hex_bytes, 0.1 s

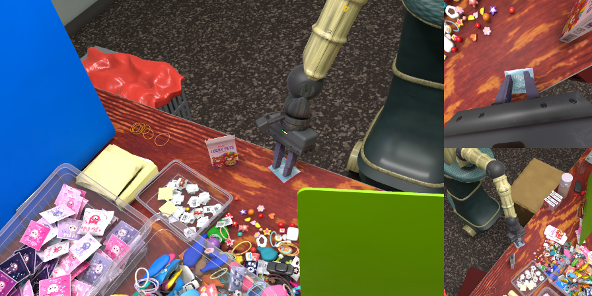R 22 812 641, -28 93 -24, -63 1 78, 25. Camera 1569, -11 74 66, 99 15 0

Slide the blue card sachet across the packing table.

7B182C7E17C680A897C5F
